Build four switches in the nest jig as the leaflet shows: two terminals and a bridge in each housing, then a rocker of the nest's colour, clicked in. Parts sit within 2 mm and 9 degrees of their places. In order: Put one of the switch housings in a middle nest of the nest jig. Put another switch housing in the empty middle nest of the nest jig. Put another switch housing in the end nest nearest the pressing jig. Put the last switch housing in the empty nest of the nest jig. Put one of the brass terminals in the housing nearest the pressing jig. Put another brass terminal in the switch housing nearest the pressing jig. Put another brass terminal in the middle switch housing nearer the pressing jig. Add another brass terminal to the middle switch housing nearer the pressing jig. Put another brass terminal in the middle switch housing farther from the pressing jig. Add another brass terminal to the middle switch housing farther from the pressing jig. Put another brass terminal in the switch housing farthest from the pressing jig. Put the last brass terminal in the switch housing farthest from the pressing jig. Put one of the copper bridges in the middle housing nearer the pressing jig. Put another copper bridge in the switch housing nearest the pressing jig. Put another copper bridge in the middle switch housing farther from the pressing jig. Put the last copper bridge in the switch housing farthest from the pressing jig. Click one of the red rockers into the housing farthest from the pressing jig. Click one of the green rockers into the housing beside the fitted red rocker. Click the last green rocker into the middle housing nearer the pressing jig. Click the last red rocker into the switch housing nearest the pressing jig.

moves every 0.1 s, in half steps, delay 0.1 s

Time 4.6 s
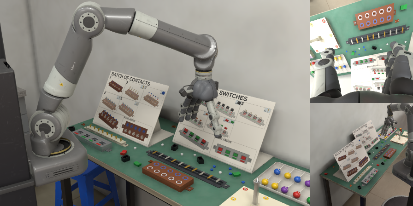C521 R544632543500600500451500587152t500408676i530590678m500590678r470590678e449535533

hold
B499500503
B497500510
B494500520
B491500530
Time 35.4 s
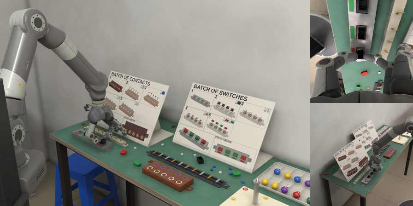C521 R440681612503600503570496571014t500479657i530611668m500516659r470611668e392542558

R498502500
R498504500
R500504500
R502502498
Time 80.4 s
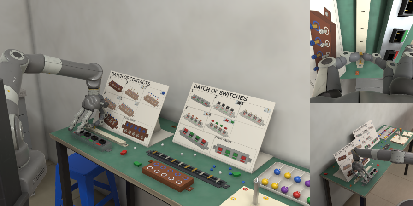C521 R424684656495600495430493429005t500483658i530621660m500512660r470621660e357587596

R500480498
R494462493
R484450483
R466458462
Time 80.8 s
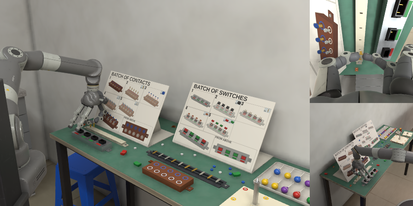C521 R424679656495600496430493429006t500484658i530619662m500513660r470617663e357584594

R450474445i500500499m500498499r500499501
R450492443
R460502453
R473510469
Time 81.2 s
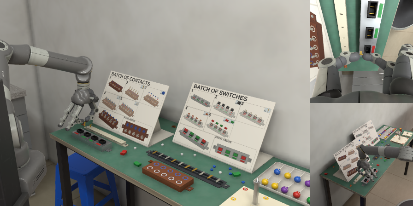C521 R413673644495600496430494429006t500484658i530615665m500513660r470616664e346574587

R484514481
R492510491
hold
hold
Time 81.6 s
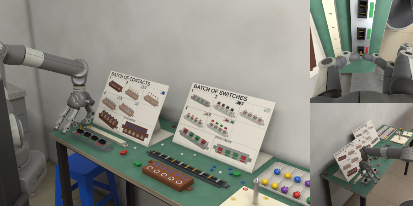C521 R410675640495600495430493429006t500484658i530614666m500513660r470616664e342573584

hold
R500508500
R500516500
R500518500
R500516500
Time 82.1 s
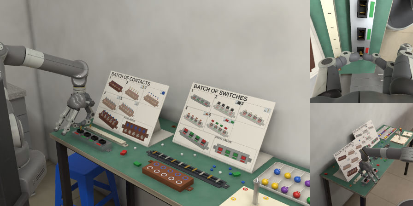C521 R410677641495600495430493429006t500484658i530614666m500513660r470616664e342574585

R502514500
R502510500
R500506500
R498504500
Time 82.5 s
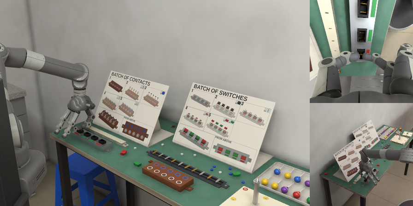C521 R410680641495600495430493429006t500484658i530614666m500513660r470616664e342576586

R500504500
hold
hold
hold
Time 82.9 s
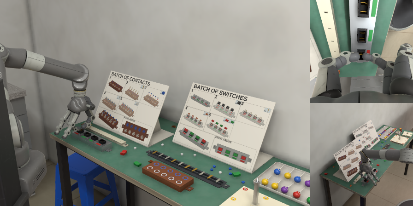C521 R410681641495600495430493429006t500484658i530614666m500513660r470616664e342576586

R500498500i500503498m500499500
R500496500t500500501i500501500m500499500
R500490500t500498500m500502500
R501484504t500497500m500503500
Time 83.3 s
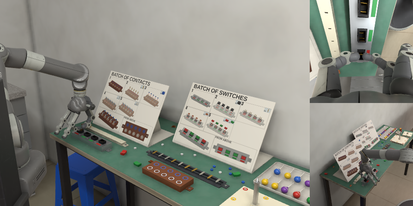C521 R410680640495600495430493429006t500484658i530615666m500513660r470616664e342576586

R506484521t500498500i500502498m500504500r500502498
R515486542i500506495r500505496
R523494561i500508494r500507494
R527500572i500508494r500506495
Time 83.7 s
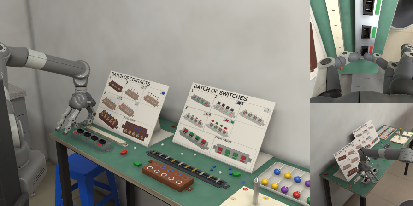C521 R412677645495600495430493429011t500482658i530616664m500516660r470617663e345576587

R526508568i500505496r500504496
R519516555i500502498r500503498
R514522536
R506526519
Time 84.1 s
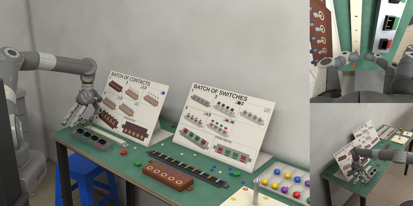C521 R417678658495600494430493429012t500481658i530623658m500516660r470623658e354585594

R504524507i500503497
R500518502i500504496
hold
hold
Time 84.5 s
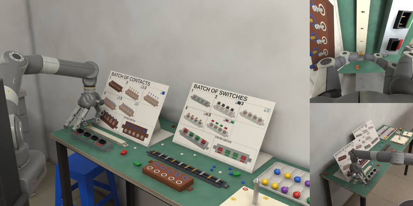C521 R418683662495600495430493429012t500481658i530621660m500516660r470625657e356589596

Ri500505496
R500500500
Rt500504500i500503497m500496500
Rt500505500m500495500
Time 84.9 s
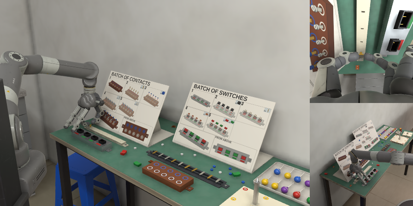C521 R418684662495600495430493429012t500481658i530624658m500517660r470625657e356589596

Rt500505500m500495500
Rt500504500m500495500
Rt500500499i500498501m500497498
Ri500495504r500497502
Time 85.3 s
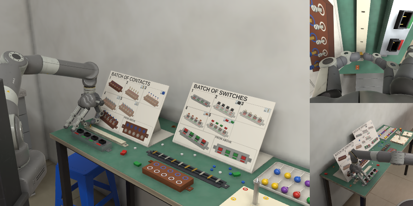C521 R418684662495600495430493429005t500485659i530625656m500513661r470625657e356589596

Ri500494505r500496503
Ri500497503m500498499r500495504
R500496500i500496503m500499499r500495504
R500490500i500496503r500495504
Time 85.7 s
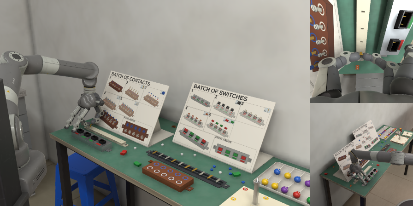C521 R418684662495600495430493429005t500483658i530620661m500512660r470621660e356589596

R500480498
R496462491
R489450478
R474458452
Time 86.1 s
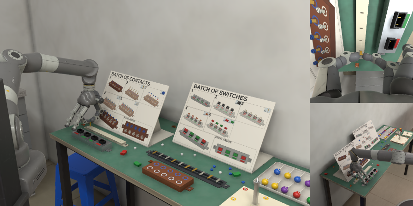C521 R418679662495600495430493429006t500484658i530616663m500513660r470616664e355586595

R464474432
R464490432
R470502443
R480512461
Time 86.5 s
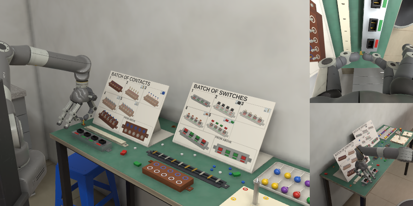C521 R411672649495600496430494428006t500484658i530616664m500513660r470616664e345575587

R487514476
R496510489
hold
hold
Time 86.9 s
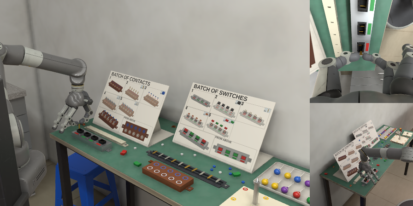C521 R408675643495600496430494429006t500484658i530616664m500513660r470616664e341573584

hold
R500508500
R500516500
R500518500
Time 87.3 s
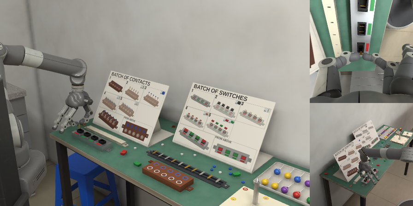C521 R408676643495600495430493429006t500484658i530616664m500513660r470616664e341574584

R500516500
R500512500
R500510500
R500508500
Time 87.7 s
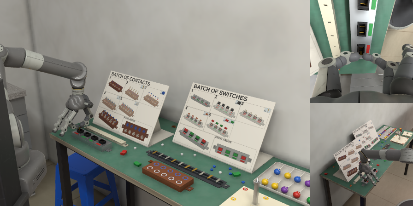C521 R408679643495600495430493429006t500484658i530616664m500513660r470616664e341576585

hold
R500502500
hold
hold
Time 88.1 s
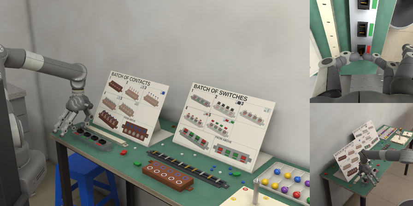C521 R408680643495600495430493429006t500484658i530616664m500513660r470616664e341576586

hold
Rm500499500
R500496500t500500501m500499500
R500490500500498500500t500498500m500502500
R500484500500496500500t500497500m500503500
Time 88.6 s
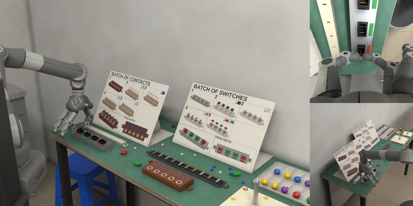C521 R408680643495600495430493429006t500483658i530616664m500513660r470616664e341576586

R500482500500486500500t500494500i500502498m500507500r500502498
R500480502500472500500i500505496m500506500r500505496
R497478505500460500500i500507495r500507495
R493478507500452500500r500506495
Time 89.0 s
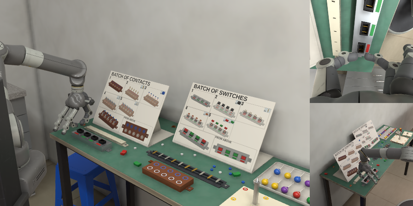C521 R408676643496600495443493418017t500478658i530619661m500519660r470619661e342573584

R489480515500444500500i500503497m500501500
R485484517500436502500i500501499r500501499
R484486522500428502500r500503497
R482488522500424502500r500503497
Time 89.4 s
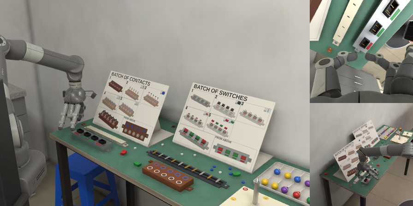C521 R405672647498600494486493401019t500477658i530624658m500520660r470620661e346567581

R481494524502420502500r500505496
R484496522502416502500
R493498507500414500500r500505496
R503498495500414500500r500504496
